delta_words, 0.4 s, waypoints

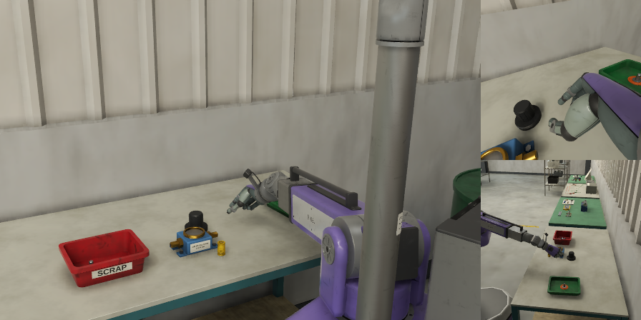R -23 665 1574, -73 68 11, 13 -2 99, 14, tips 15 24 122, 15 70 123, 6 36 87, -8 31 79, -18 32 70. Camera 759, 0 31 95, 100 -1 0

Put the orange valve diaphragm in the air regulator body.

R right 133 away 86 cw 12 tipleft 1 open 1t500500500i500500500m500500500r500500499l500500501
